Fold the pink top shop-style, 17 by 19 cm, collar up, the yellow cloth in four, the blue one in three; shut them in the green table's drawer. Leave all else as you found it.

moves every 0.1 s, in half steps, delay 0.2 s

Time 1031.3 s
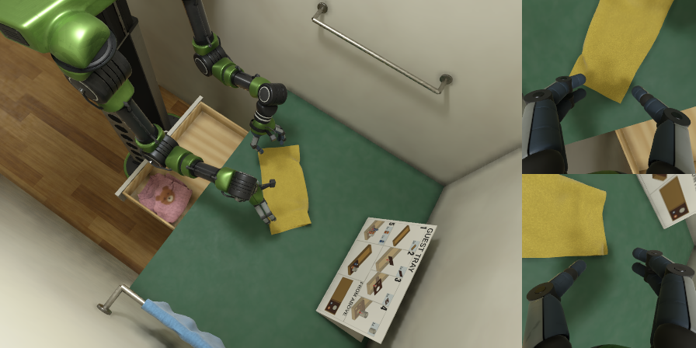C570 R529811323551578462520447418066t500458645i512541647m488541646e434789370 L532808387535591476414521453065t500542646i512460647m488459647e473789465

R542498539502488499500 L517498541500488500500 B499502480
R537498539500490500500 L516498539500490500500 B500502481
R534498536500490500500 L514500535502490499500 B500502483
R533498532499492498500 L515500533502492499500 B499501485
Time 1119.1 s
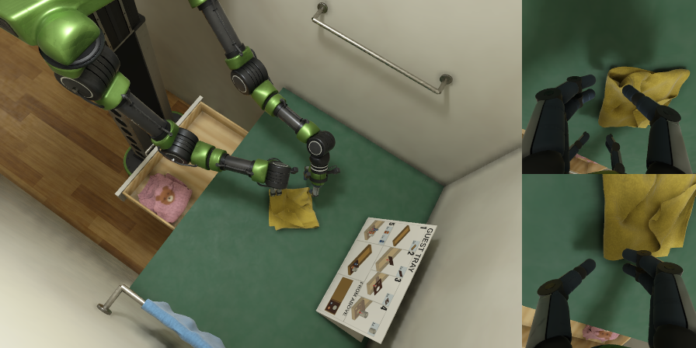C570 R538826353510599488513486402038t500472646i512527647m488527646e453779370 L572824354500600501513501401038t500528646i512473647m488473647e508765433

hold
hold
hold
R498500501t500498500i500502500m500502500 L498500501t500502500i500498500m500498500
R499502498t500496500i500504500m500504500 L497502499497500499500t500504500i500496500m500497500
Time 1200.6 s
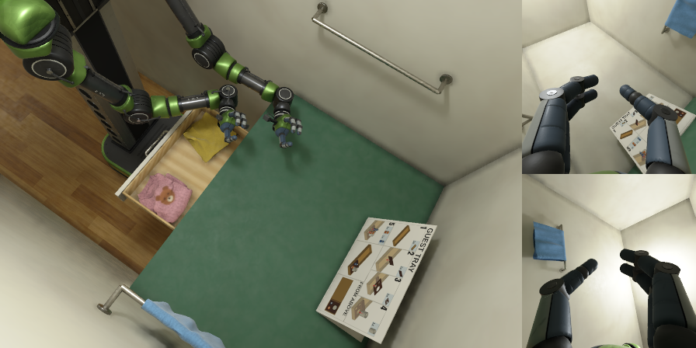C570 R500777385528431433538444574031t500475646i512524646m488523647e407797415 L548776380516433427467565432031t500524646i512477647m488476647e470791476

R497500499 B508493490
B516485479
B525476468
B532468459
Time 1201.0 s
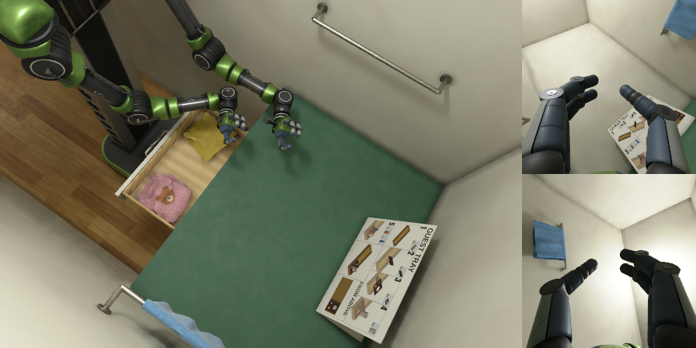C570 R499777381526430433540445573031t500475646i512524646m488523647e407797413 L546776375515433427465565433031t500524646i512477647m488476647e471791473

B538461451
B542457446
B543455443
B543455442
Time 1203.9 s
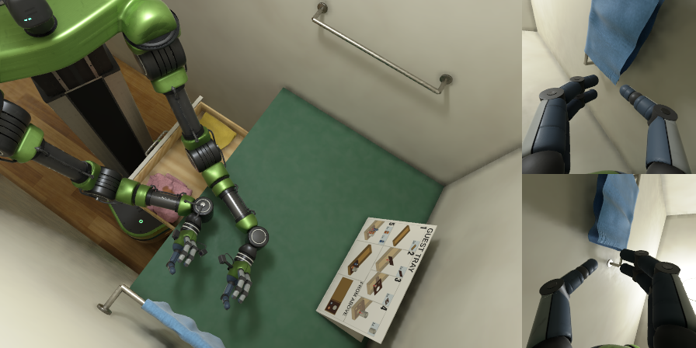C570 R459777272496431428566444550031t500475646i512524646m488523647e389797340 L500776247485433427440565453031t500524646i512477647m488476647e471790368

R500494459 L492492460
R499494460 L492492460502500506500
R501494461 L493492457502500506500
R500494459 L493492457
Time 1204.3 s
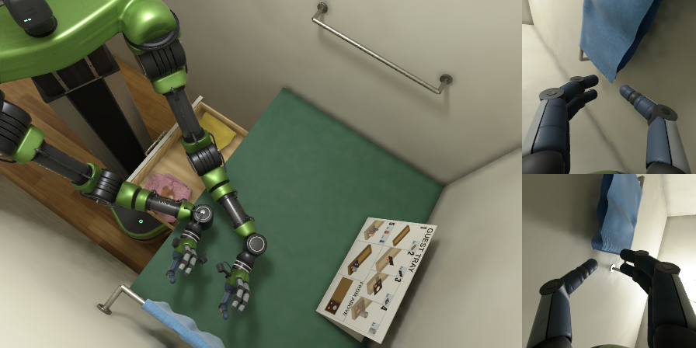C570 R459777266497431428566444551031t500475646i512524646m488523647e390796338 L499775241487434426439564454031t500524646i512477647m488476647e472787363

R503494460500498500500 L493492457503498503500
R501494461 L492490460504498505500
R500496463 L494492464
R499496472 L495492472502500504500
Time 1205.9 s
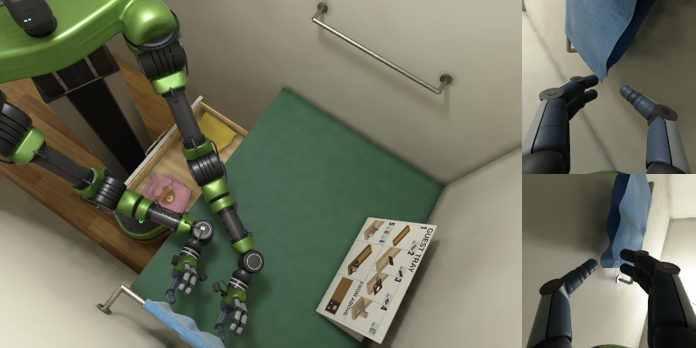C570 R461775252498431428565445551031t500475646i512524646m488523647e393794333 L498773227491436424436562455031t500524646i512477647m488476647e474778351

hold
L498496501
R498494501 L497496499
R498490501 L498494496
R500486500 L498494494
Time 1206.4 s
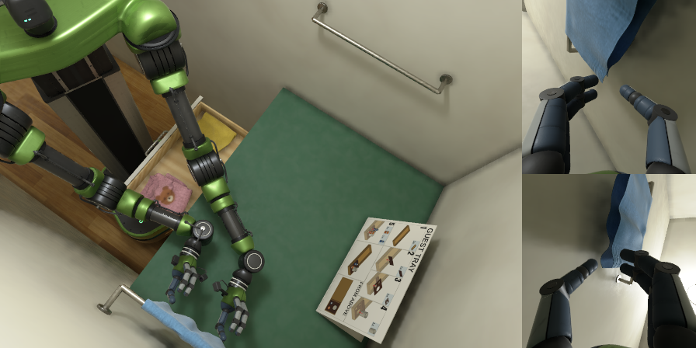C570 R461775252498431428565445551031t500475646i512524646m488523647e393794333 L498774227491436424436562455031t500524646i512477647m488476647e474778352

R502482499 L498492490
R502476499 L499490487
R501474497 L500486485
R500472496 L502484484
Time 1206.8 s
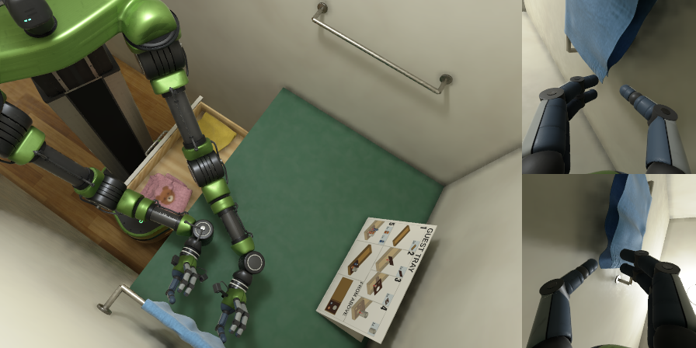C570 R461773252498431428565445551031t500475646i512524646m488523647e393793333 L498773226491436424436562455031t500524646i512477647m488476647e475776350

R500472494 L501482487
R500472494 L501482487
R500474494 L501480487
R498476494 L500482489
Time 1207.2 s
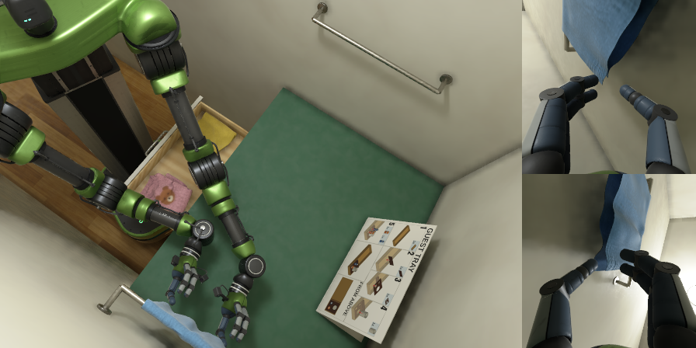C570 R461770251498431428565445551031t500475646i512524646m488523647e394793332 L499771223491435424436562455031t500524646i512477647m488476647e476773347

R497478493 L500480489
R494480491 L499480492
R493482488 L500478494
R490484485 L498476494
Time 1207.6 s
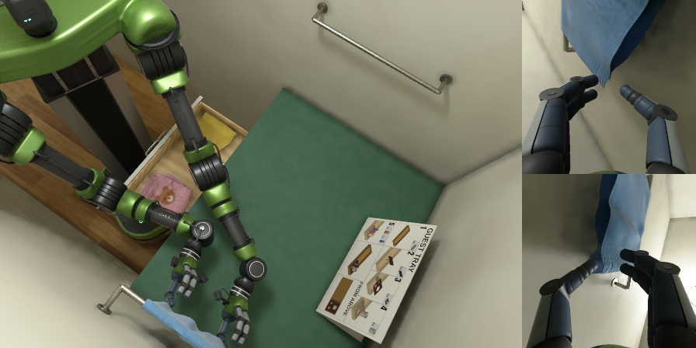C570 R462766250498431428565445551031t500475646i512524646m488523647e394793332 L499768221491435424436562455031t500524646i512477647m488476647e477770345

R488486481 L498474496
R485486480 L497474497
R486486482 L497474497
R491484489 L497476499
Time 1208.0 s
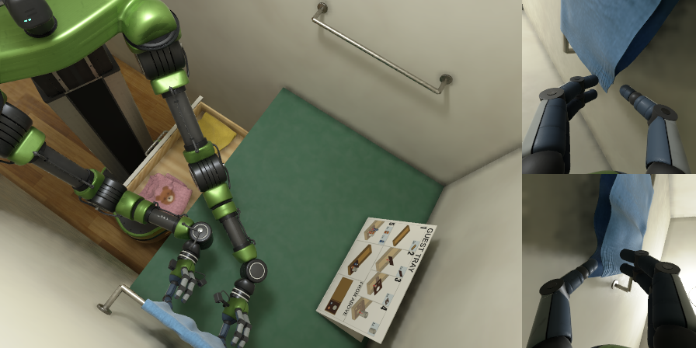C570 R460763247498431428565445551031t500475646i512524646m488523647e394793331 L499765219491436424436562455031t500524646i512477647m488476647e477769344

R496480495 L500478504
R500476500 L502482510
R503474503 L507484517
R505474507 L508484520
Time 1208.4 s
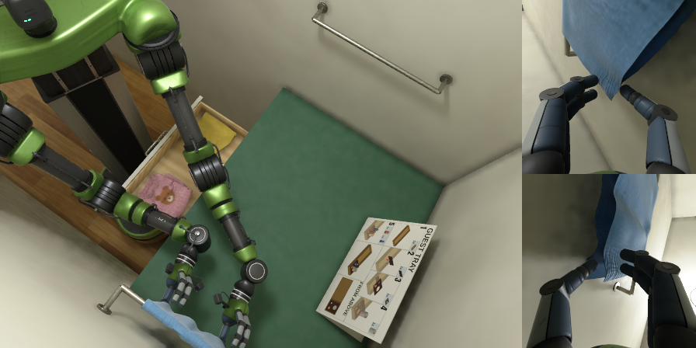C570 R459761245498431428565445551031t500475646i512524646m488523647e393793330 L499761218491436424436562455031t500524646i512477647m488476647e476770345

R507474508 L508484520
R508476510 L507482517
R509480511 L504482516
R508482514 L503484512
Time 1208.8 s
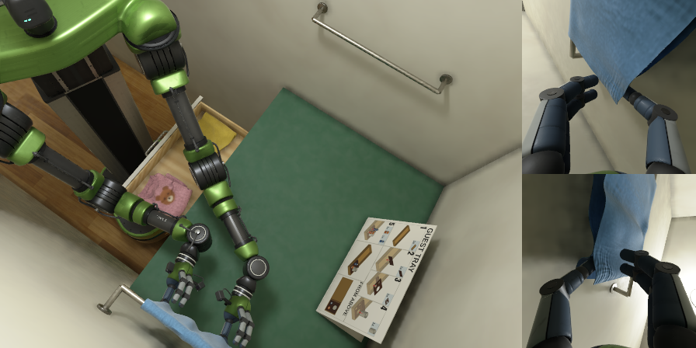C570 R460757245498431428565445551031t500475646i512524646m488523647e394793330 L501759221491436424436562455031t500524646i512477647m488476647e476772347

R507486512 L502486510
R505488511 L501486508
R504492509
L500492504
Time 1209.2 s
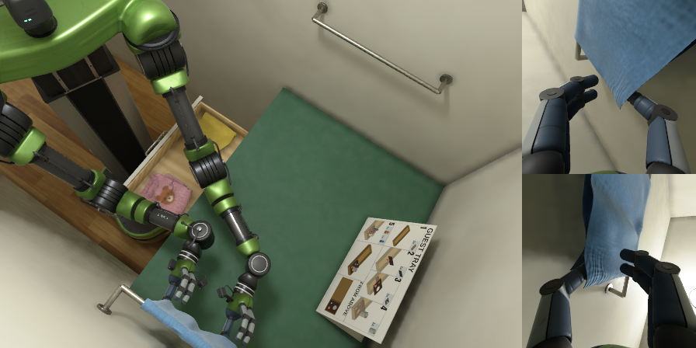C570 R462754247498431428565445551031t500475646i512524646m488523647e395792330 L502757223491436424436562455031t500524646i512477647m488476647e476774349

R500496504
hold
hold
hold
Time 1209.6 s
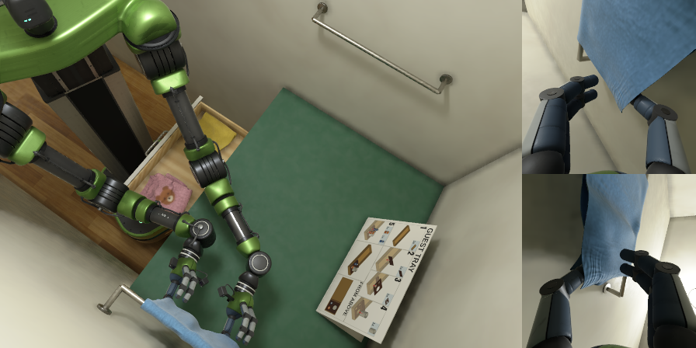C570 R463753248498431428565445551031t500475646i512524646m488523647e396792330 L503755223491436424436562455031t500524646i512477647m488476647e477774349

R500498504 L498496505
R503498507 L499496509
R506496515 L503496512
R508496519 L504496516
R508496520 L507494517
R508496520 L508494519
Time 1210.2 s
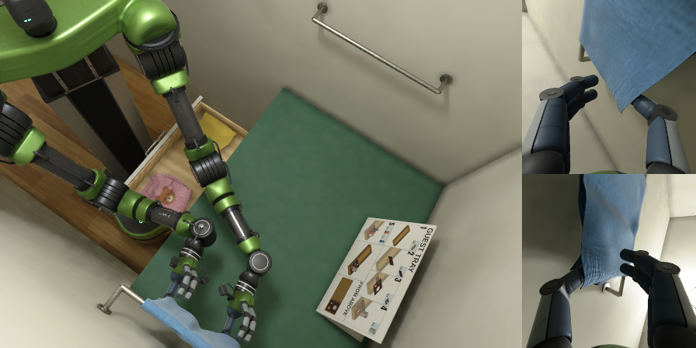C570 R463753249498431428565445551031t500475646i512524646m488523647e396791331 L503755224491436424436562455031t500524646i512477647m488476647e476775350

R509496522 L508492519
R509496522 L505494517
R508496519 L504494516
R503496514 L503496512
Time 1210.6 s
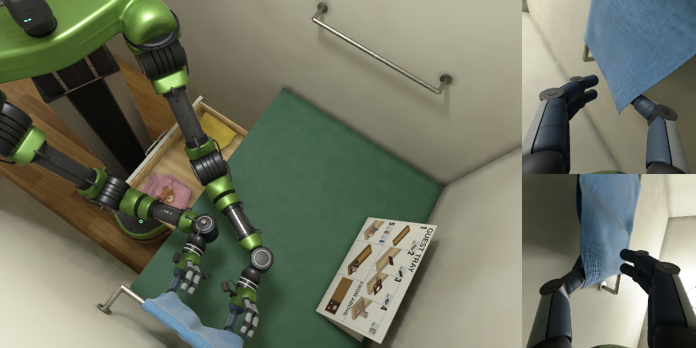C570 R465752252498431428565445551031t500475646i512524646m488523647e397791332 L505755227491436424436562455031t500524646i512477647m488476647e477777352

R501498508 L501496508
hold
hold
hold
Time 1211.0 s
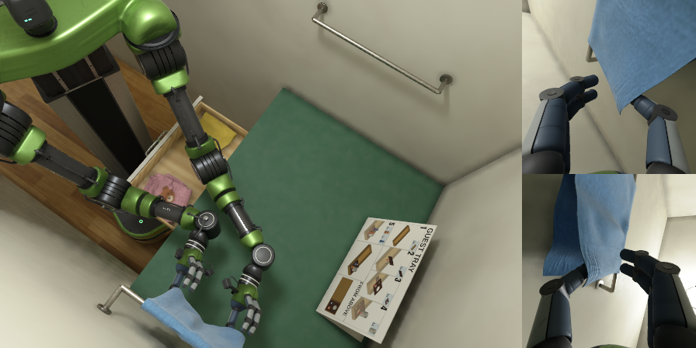C570 R466752255498431428565445551031t500475646i512524646m488523647e398791333 L506754229491436424436562455031t500524646i512477647m488476647e477778353

hold
hold
hold
hold
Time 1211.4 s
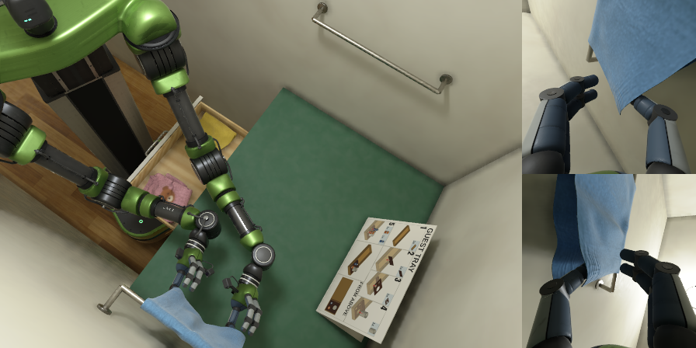C570 R467752255498431428565445551031t500475646i512524646m488523647e398791333 L506754229491436424436562455031t500524646i512477647m488476647e477778353

hold
hold
hold
hold
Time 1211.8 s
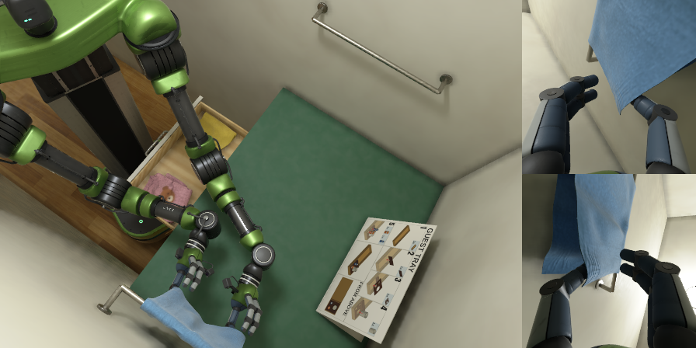C570 R467752255498431428565445551031t500475646i512524646m488523647e398791333 L506754229491436424436562455031t500524646i512477647m488476647e477778353

R496498502t500502500i500499500m500498500 L496498502t500498500i500502500m500502500
R496498500t500503499i500498500m500497499 L494500500t500496499i500503499m500503499
Rt500511496i500492498m500491497 Lt500488496i500509497m500509497
R493498499t500505500i500496500m500496500 L493500499t500496500i500504500m500505500
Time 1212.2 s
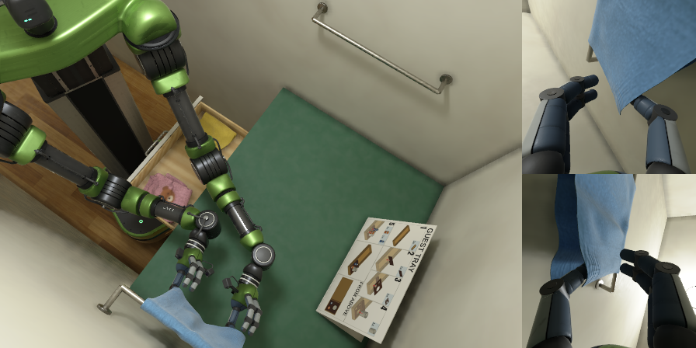C570 R467752255498431428565445551031t500475646i512524646m488523647e398791333 L506754229491436424436562455030t500524646i512477647m488476647e477778353

R493498499i500496501
R493498499t500500501i500499500m500500501 L493498499t500499500i500501500m500500501
R493498499t500510496i500491497m500492497 L493500499t500499501i500502501m500501501
R493498499t500502500i500498500m500498500 L493500499t500496499i500504499m500503499
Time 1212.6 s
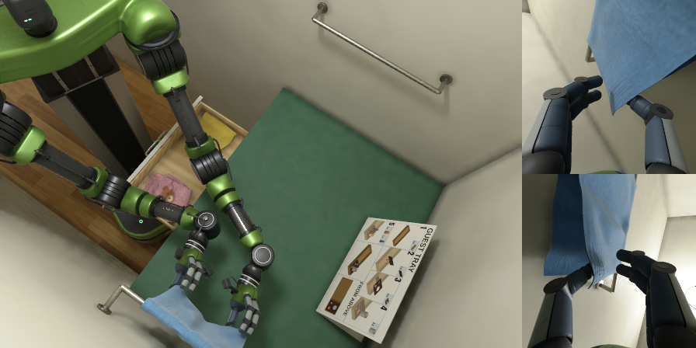C570 R466752254498431428565445551019t500482644i512519646m488517646e398791333 L505754228491436424436562455017t500517644i512483646m488482646e477778353

R495500498t500504499i500496499m500496499 L493502499t500489496i500509497m500509497
R495500498t500497503i500501502m500501502 Lt500497500i500504500m500505500
R495502498t500501502i500498501m500498501 L494502500
R493502499i500498501m500498501 L494500500t500501501i500499501m500499501
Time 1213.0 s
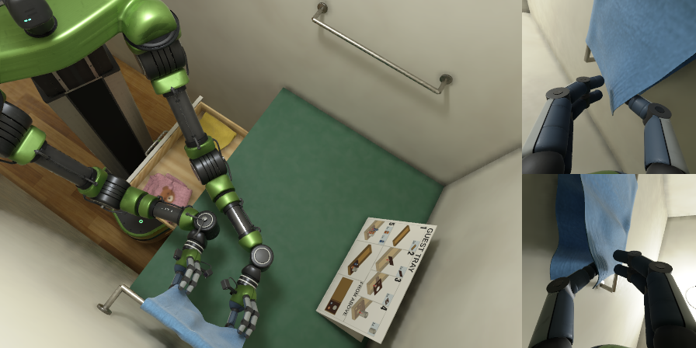C570 R465752254498431428565445551011t500486644i512515645m488514645e397791333 L504755228491436424436562455011t500513644i512486645m488485646e476778353

R493502499t500504500i500496500m500496500 L493502499t500489496i500509497m500508497
R493502499t500503498i500498499m500498499 L493500499t500499500i500501500m500501500
Rt500510496i500493498m500493498 Lt500493497i500507498m500508498
Rt500502500i500499500m500499500 Lt500486493i500513495m500513495
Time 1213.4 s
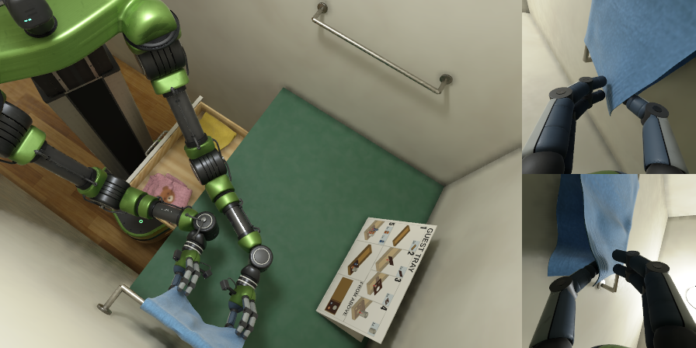C570 R465752253498431428565445551009t500487646i512513646m488513646e397792332 L504755228491436424436562455007t500512644i512488646m488488646e476778353

Rt500506499i500496499m500496499 Lt500482490i500515493m500516493
Rt500500502i500498501m500498501 L496500502t500481490i500516493m500515493
Rt500502501 Lm500515493
Rt500502501i500498501m500497501
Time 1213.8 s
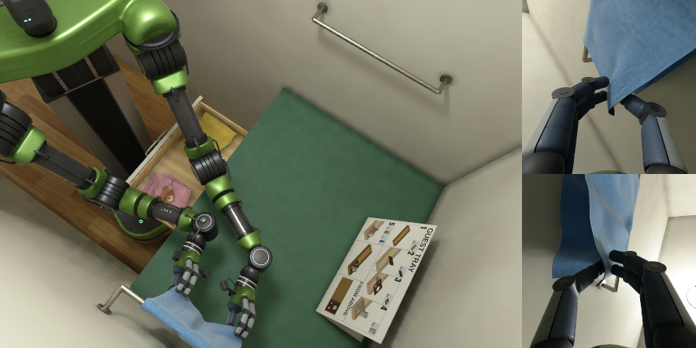C570 R464753253498431428565445551000t500493644i512509645m488508645e397792332 L503756227491436424436562455000t500508643i512492645m488493645e476778353

Rt500503501i500496501m500496501 Li500517492
Rt500504500i500495500m500495500
Rt500505500i500494500m500493500 Lm500515493
Rt500506497i500495497m500494497
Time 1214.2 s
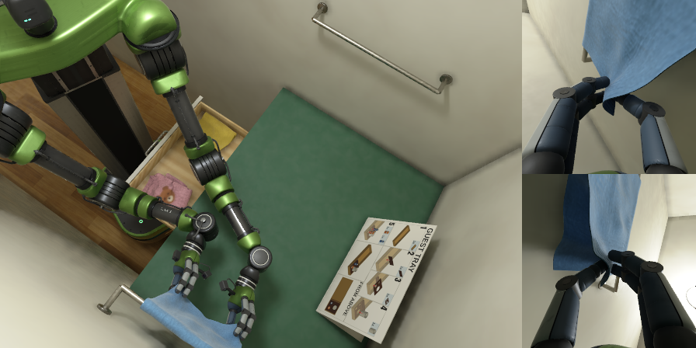C570 R464753253498431428565445551000t500494645i512507647m488507647e397792332 L503756227491436424436562455000t500506642i512493645m488494645e476778353

Rt500517491i500487493m500486493
Rt500526484i500479489m500479488
Rt500528483i500477488m500477488
hold
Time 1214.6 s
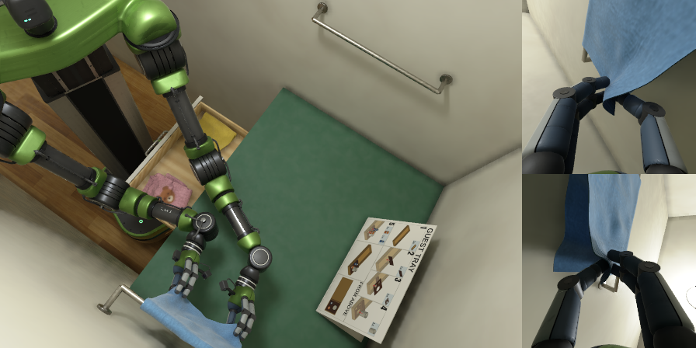C570 R464753253498431428565445551000t500494646i512506647m488505648e397792332 L503756227491436424436562455000t500506642i512493645m488494645e476778353

hold
hold
hold
hold
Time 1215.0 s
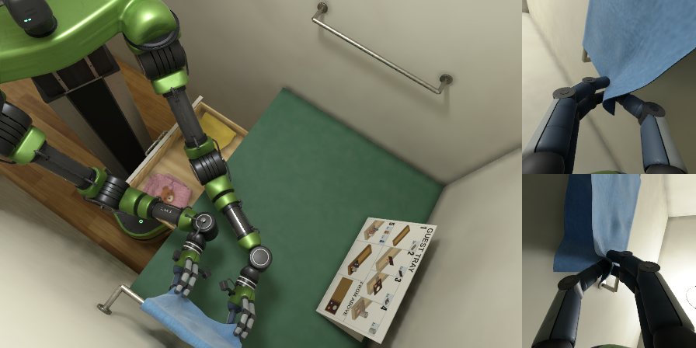C570 R464753253498431428565445551000t500495646i512505647m488504647e397792332 L503756227491436424436562455000t500506642i512493645m488494645e476778353

hold
hold
hold
hold
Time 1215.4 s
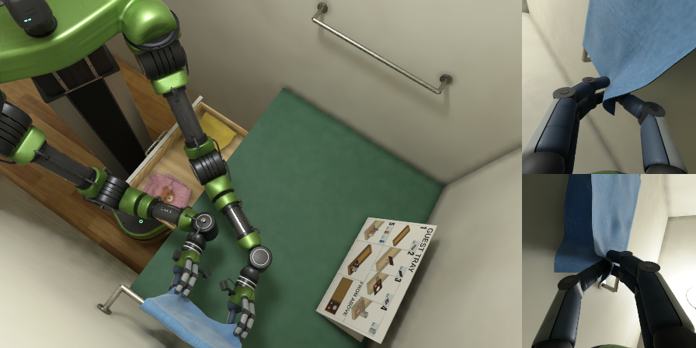C570 R464753253498431428565445551000t500495646i512505647m488504647e397792332 L503756227491436424436562455000t500506642i512493645m488494645e476778353

L500496504
R499498503501498497500 L500496506501500497500
R501498508501496493500 L503496514502498495500
R503498514504492490500 L508496519503496492500
R508498519507490484500 L511494526503494490500
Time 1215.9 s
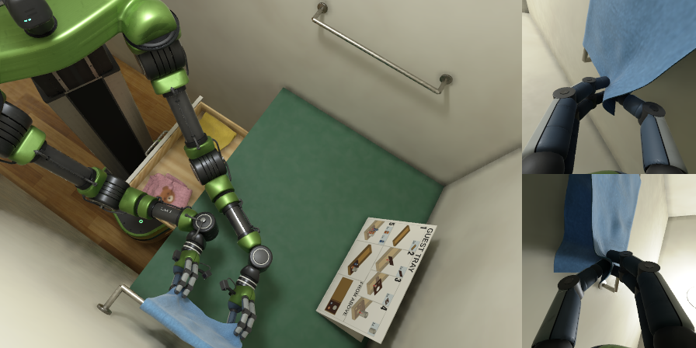C570 R465753253498431428565444552000t500495646i512505647m488504647e397792332 L504756227491436424436562455000t500506642i512493645m488494645e476778353

R510498524508488482500 L515492531504494490500
R513498527509486479500 L517492536504492488500
R515496531508486477500 L520490537505492485500
R515496531510486477500 L518492540505492485500
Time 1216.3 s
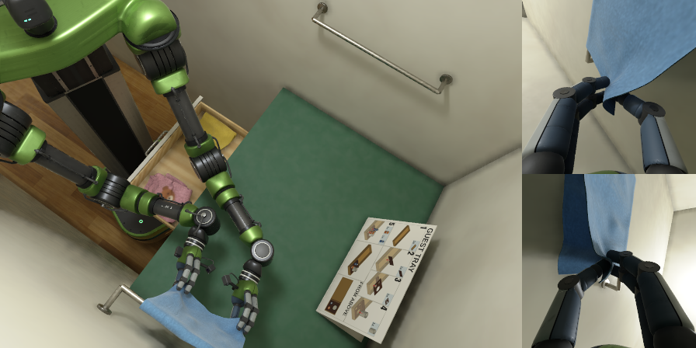C570 R466753256496434425557437553000t500496646i512505647m488504647e397792334 L506755232490438422441567455000t500506642i512493645m488494645e476781356

R515498533509486475500 L518490540505492485500
R514498533509484475500 L518492540505492485500
R514496535509484475500 L518490538505492485500
R514496535510484477500 L518490538505492485500
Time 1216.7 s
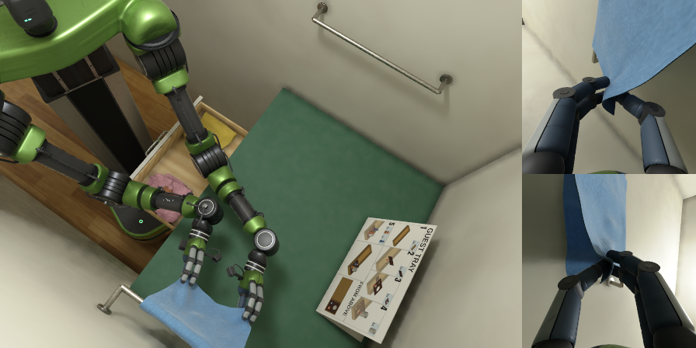C570 R469753261493438422543427554000t500496646i512505647m488504647e398791336 L510754238489441420449572454000t500506642i512493645m488494645e476784361

R517496536510484477500 L518490538505492485500
R517498536511486478500 L518490538507492486500
R515496537511488478500 L518490540509492485500
R516494539513492484500 L517490541512494487500
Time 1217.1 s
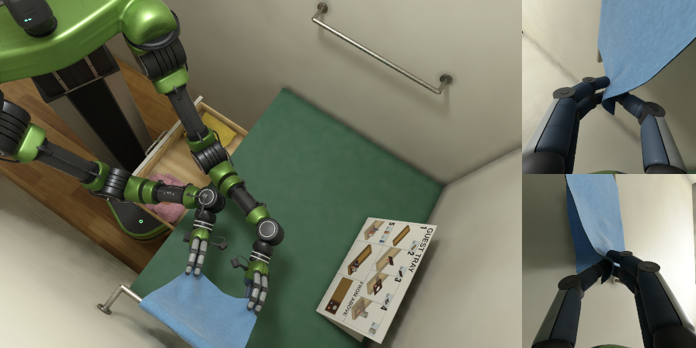C570 R472753267493444418527419553000t500496646i512505647m488503647e399791339 L513753244487444418457578454000t500506642i512493645m488494645e476787365

R516494539515496490500 L516488539512494487500
R517492541517500493500 L516488539512494487500
R517490541517502495500 L516488539514496486500
R517488543519502494500 L518488538514496486500
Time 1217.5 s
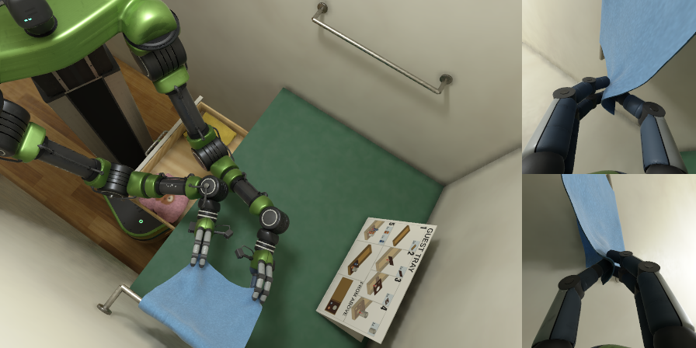C570 R475752272492450414518414548000t500496645i512505647m488503647e401790342 L516752250487450414464583457000t500506642i512493645m488494645e477789369

R517486543519500494500 L518488538514496486500
R517486543517500495500 L514488535512494487500
R517484541516500496500 L512488534512494487500t500482490
R515486537514500497500 L509490529511496489500
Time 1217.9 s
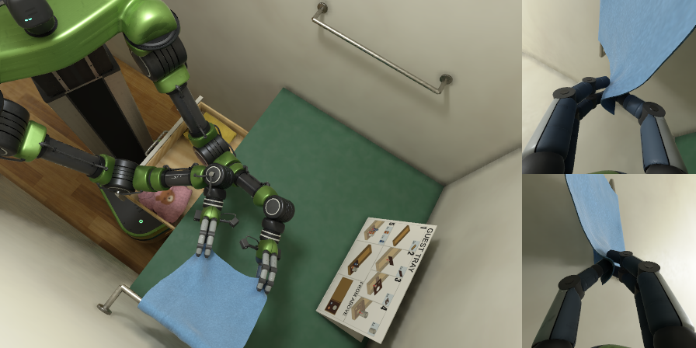C570 R479751280490461409515409538000t500496645i512505647m488503647e406787344 L520750256485459410473589464000t500506642i512493645m488494645e478790372

R510488530512502497500 L508490525510496492500
R506492521 L506492519506498493500
R503494514506500498500
R501496508 L499496507501500497500
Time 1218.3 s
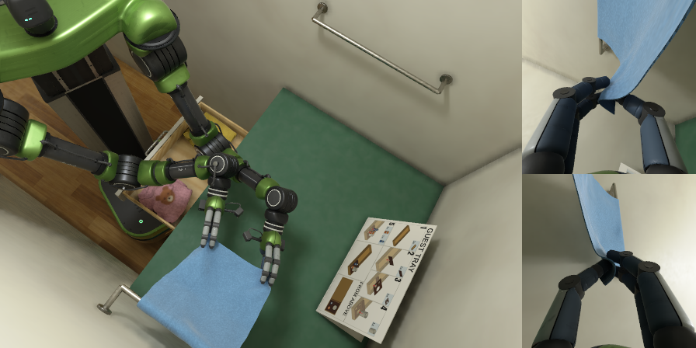C570 R481749285489467406514406531000t500497645i512505647m488503647e410784347 L522749261485465408479592468000t500505642i512493645m488494645e479790373

hold
hold
hold
hold
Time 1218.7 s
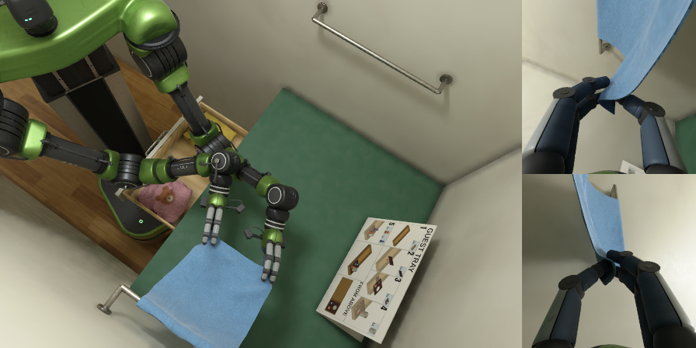C570 R482749287489470405513405529000t500497645i512505647m488503647e412783347 L522749262485466407481593469000t500505642i512493645m488494645e479790374

hold
hold
L496498500i500516492
hold
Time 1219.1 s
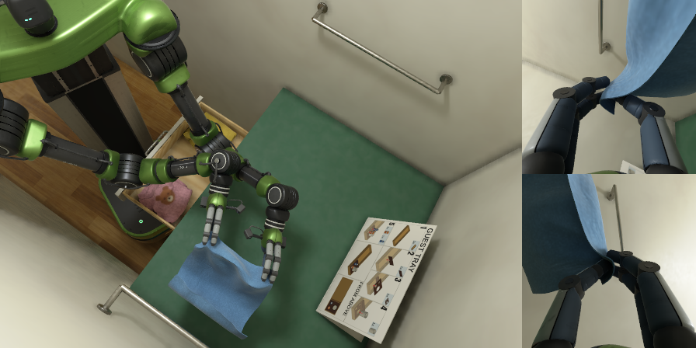C570 R482749287489470405513405529000t500497645i512505647m488503647e412783347 L522749262485466407481593469000t500505642i512493645m488494645e479790374

L496498500
hold
hold
hold
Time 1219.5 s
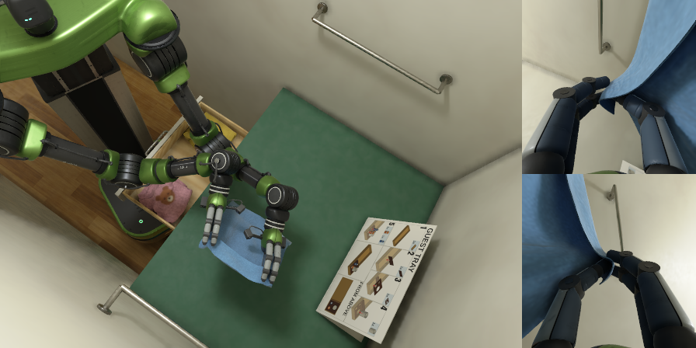C570 R482749287489470405513405529000t500497645i512505647m488503647e412783347 L522749262485466407481593469000t500505642i512493645m488494645e479790374

hold
hold
hold
hold
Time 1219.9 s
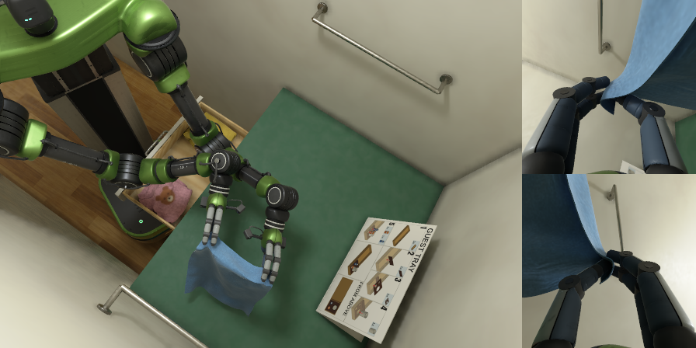C570 R482749287489470405513405529000t500497645i512505647m488503647e412783347 L522749262485466407481593469000t500505642i512493645m488494645e479790374

hold
hold
hold
hold
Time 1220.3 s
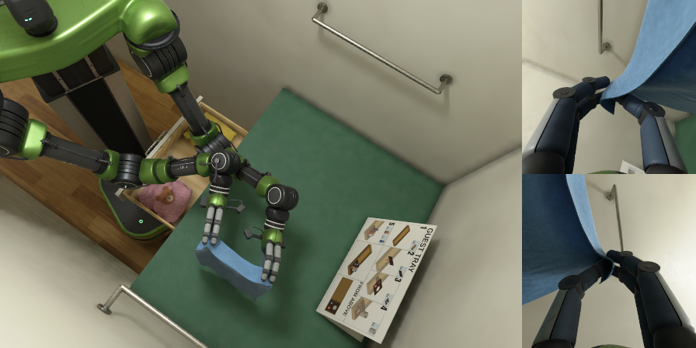C570 R482749287489470405513405529000t500497645i512505647m488503647e412783347 L522749262485466407481593469000t500505642i512493645m488494645e479790374

R496496500 L496496500
R496488500e502488499 L496488500e501488497
R496476500e502476499 L496476502e501476497
R496460502e502460499 L496460502e502460499
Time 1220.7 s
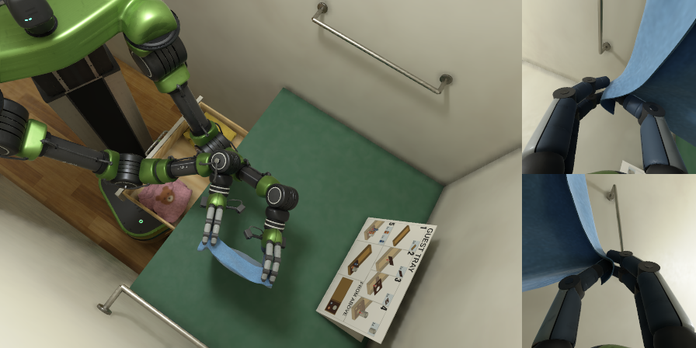C570 R482749287489470405513405529000t500497645i512505647m488503647e412783347 L522749262485466407481593469000t500505642i512493645m488494645e479790374

R496446502e504448498 L496446502e503450497
R496434502e506442500 L496432502e505442496
R496436502e506440498 L496434502e505442496
R496440502e504442498 L498438501e503442497
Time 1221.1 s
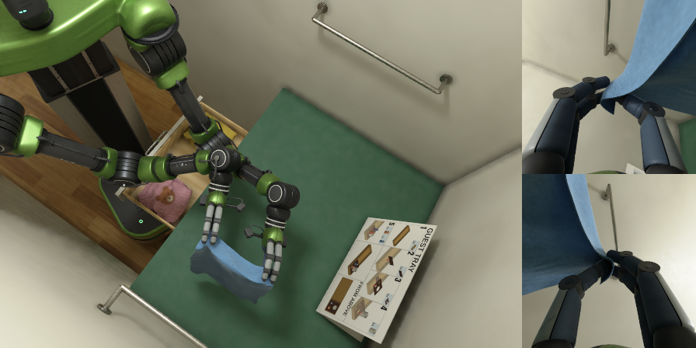C570 R482742287489470405513405529000t500497645i512505647m488503647e412778347 L522742262485466407481593469000t500505642i512493645m488494645e479785374

R496440502e504442498 L497440499e503442497
R496444502e502442499 L497444499e501444497
R496442500e504442498 L496442500e501444497
R496444500e504444498 L496444502e502444499
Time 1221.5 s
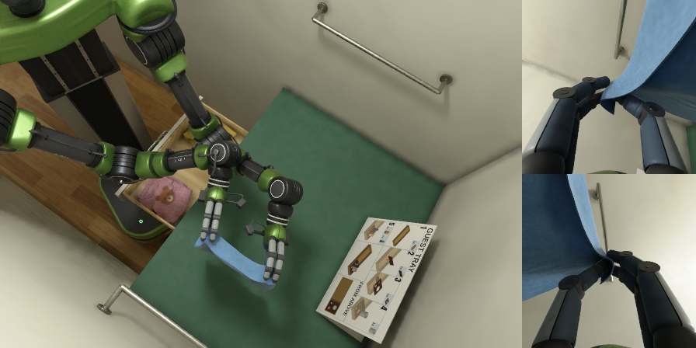C570 R482732287489470405513405529000t500497645i512505647m488503647e412768347 L522732262485466407481593469000t500505642i512493645m488494645e480775373

R496444500e504444498 L496444502e502444499
R496446502e502444499 L496446502e502444499
R496444502e502442499 L496444502e502444499
R496444502e502442499 L496444502e502444499
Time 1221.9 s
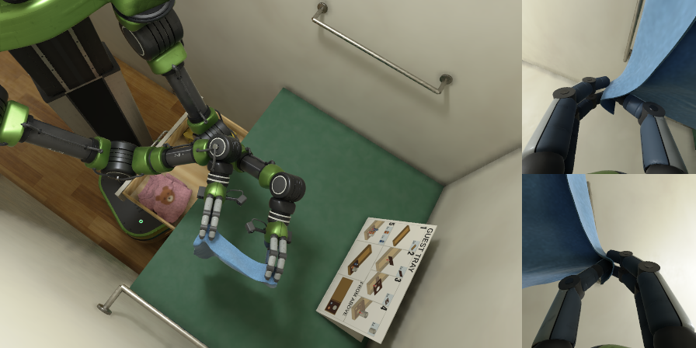C570 R482723287489470405513405529000t500497645i512505647m488503647e412759347 L522723262485466407481593469000t500505642i512493645m488494645e480766373

R496444502e502442499 L496444502e502444499
R496450500e501444497 L496448502e500444500
R496462500e499450498 L496460500e498450501
R496476500 L496476500
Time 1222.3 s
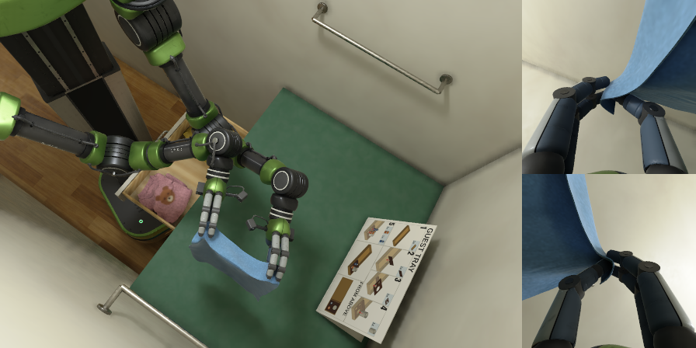C570 R482714287489470405513405529000t500497645i512505647m488503647e412750347 L522714262485466407481593469000t500505642i512493645m488494645e479757373

hold
hold
R498496501
hold
